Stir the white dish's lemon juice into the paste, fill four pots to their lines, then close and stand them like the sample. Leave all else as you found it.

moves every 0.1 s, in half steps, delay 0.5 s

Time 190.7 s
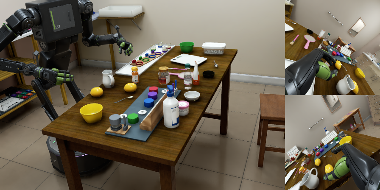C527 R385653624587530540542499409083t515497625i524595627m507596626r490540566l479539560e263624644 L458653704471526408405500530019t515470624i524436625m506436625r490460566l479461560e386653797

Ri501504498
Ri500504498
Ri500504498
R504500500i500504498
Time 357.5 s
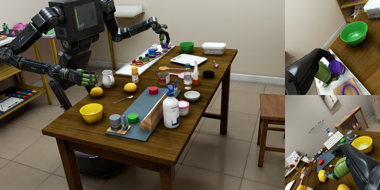C527 R423653617588526539541500409066t515506625i521587625m504587625r488588622l473586610e301625642 L531677810500600500427500432045t515485624i524425625m507425625r490457556l478458551e440649800

L496518502499596502500
L496516502499596502500
L496518502499594502500
L496518502499594502500
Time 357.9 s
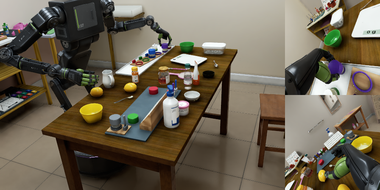C527 R423653617588526539541500409066t515506625i521587625m504587625r488588622l473586610e301625642 L531677810500600501400500494045t516485624i524425625m507425625r490457556l478458551e432637814

L496516502499594502500
L496516502501596503500
L496518502501598503500
L496518502501594503500
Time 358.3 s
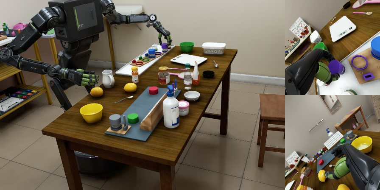C527 R423653617588526539541500409066t515506625i521587625m504587625r488588622l473586610e301625642 L531678810501600500420500560045t516485624i524425625m507425625r490457556l478458551e438625824

L497516505501582503500i498518496m499517495
L497514505501564503500
L497514505501534503500
hold
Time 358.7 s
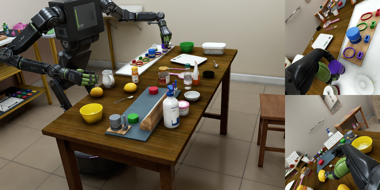C527 R423653617588526539541500409066t515506625i521587625m504587625r488588622l473586610e301625642 L531678809501600500477500597045t516485624i524425625m507425625r490457556l478458551e455620823

hold
L497514505502502501500
hold
hold
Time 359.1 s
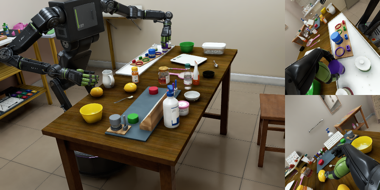C527 R423653617588526539541500409066t515506625i521587625m504587625r488588622l473586610e301625642 L531678809501600500527500596045t516485624i524425625m506425625r490457556l478458551e472614817

hold
hold
hold
hold
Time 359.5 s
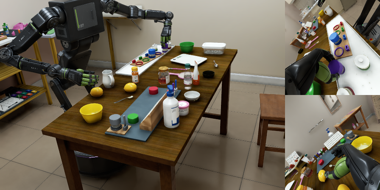C527 R423653617588526539541500409066t515506625i521587625m504587625r488588622l473586610e301625642 L531678809501600500532500595045t516485624i524425625m506425625r490457556l478458551e473614817

hold
hold
L498500503
L498488503502494501500
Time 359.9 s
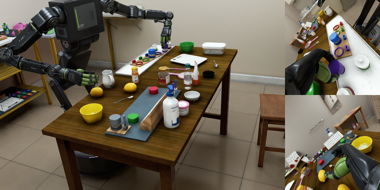C527 R423653617588526539541500409066t515506625i521587625m504587625r488588622l473586610e301625642 L531678809501600500532500595045t516485624i524425625m506425625r490457556l478458551e473614817

L499488502500468500500
L501492498500438500500
L498496496500410500500
L498496496500394500500
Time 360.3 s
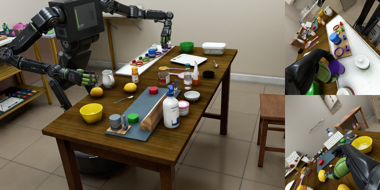C527 R423653617588526539541500409066t515506625i521587625m504587625r488588622l473586610e301625642 L531678809501600500532500595045t516485624i524425625m506425625r490457556l478458551e473614817

L498496499502386501500e388534518
L500498500502386501500
L501498498501392498500e412544488
L502498497501398498500
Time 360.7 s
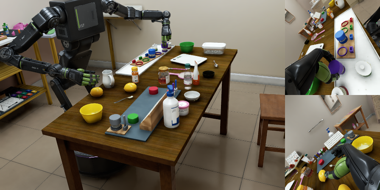C527 R423653617588526539541500409066t515506625i521587625m504587625r488588622l473586610e301625642 L531677810500600500501500600045t516485624i524425625m506425625r490457556l478458551e466616820

L503498495500402500500e449542473
L501498494500406500500
L502500497500402500500e485560450
L501500498502394501500
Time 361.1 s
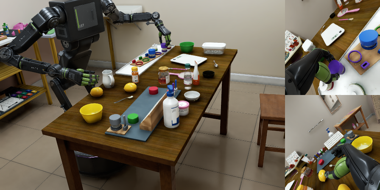C527 R423653617588526539541500409066t515506625i521587625m504587625r488588622l473586610e301625642 L530677811499600500427499568045t516485624i524425625m506425625r490457556l478458551e444623824

L501500498502386501500
L503498499502382501500
L503498499503388502500
L501498498503402502500
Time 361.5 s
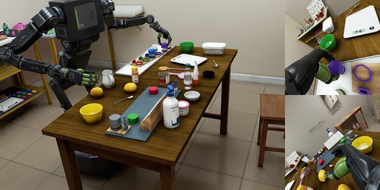C527 R423653617588526539541500409066t515506625i521587625m504587625r488588622l473586610e301625642 L531676810500600500400500503045t516485624i524425625m506425625r490457556l478458551e432633818

L499502497501426503500
L499512497501462503500
L498516499501488503500
L498512499
